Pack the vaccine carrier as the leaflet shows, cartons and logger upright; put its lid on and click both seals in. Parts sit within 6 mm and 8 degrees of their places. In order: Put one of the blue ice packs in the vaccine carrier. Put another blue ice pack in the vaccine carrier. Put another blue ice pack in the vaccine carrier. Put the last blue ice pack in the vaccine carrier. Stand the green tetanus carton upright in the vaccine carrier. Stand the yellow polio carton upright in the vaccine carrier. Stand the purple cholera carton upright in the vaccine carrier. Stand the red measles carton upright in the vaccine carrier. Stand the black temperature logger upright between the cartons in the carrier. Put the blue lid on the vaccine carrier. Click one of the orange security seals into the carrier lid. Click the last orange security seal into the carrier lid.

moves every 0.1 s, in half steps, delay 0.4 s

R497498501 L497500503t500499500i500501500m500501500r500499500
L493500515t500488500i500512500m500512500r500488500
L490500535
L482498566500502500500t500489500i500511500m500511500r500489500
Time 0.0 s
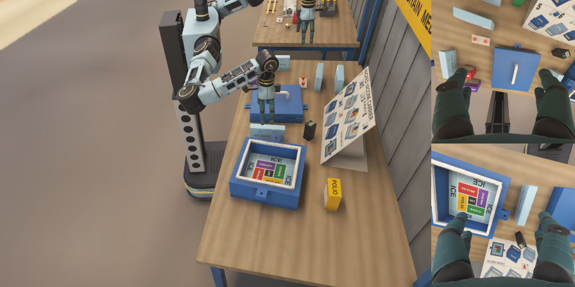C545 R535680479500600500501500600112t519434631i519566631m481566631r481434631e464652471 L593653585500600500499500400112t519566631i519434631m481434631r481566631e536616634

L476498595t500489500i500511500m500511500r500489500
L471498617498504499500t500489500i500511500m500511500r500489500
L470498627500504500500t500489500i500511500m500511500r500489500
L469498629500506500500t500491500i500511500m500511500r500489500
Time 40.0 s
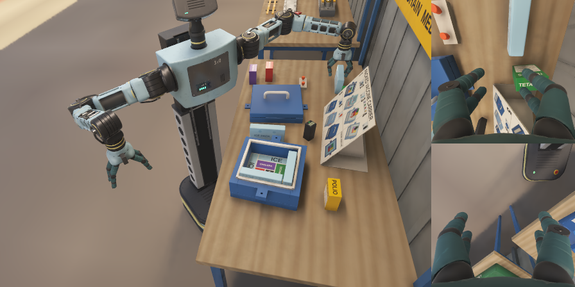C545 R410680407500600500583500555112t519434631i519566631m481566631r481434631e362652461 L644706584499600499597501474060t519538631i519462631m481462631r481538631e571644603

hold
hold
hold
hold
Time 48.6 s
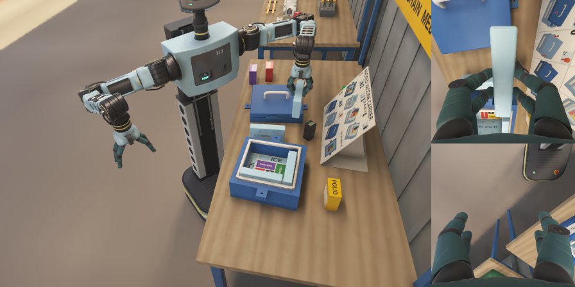C545 R409680429500600500585500553112t519434631i519566631m481566631r481434631e363652484 L575687517501600500596499471028t519522631i519478631m481478631r481523631e592644593

L404498402
L404498402
L404498402e449490369
L405498400e441488376
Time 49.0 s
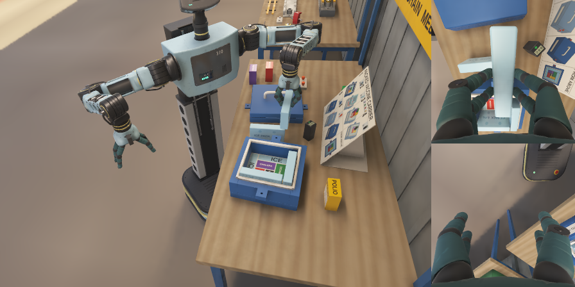C545 R409680429500600500585500553112t519434631i519566631m481566631r481434631e363652484 L557687497501600501595499470028t519522631i519478631m481478631r481523631e594644563

L405498400497502501500
L404498402
L406498405
L411498408
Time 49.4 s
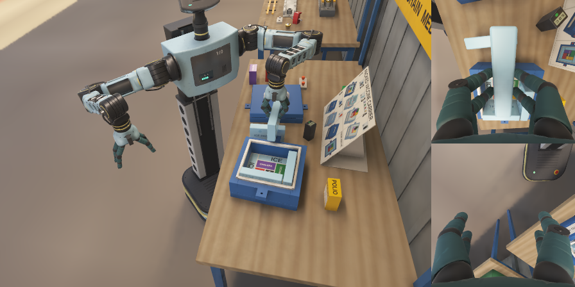C545 R409680429500600500585500553112t519434631i519566631m481566631r481434631e363652484 L543687482501600501595500470028t519522631i519478631m481478631r481523631e589644545

L423498421
L440498440
L460498463
hold
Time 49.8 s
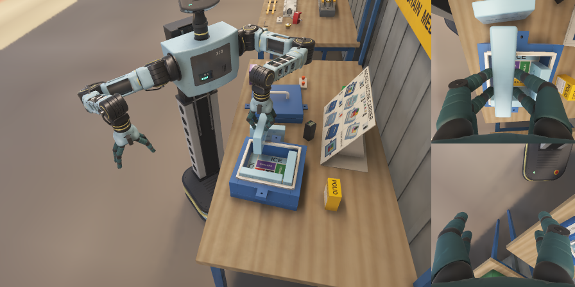C545 R409680429500600500585500553112t519434631i519566631m481566631r481434631e363652484 L527687465501600501595500469028t519522631i519478631m481478631r481523631e576642526

hold
hold
L499496502
hold
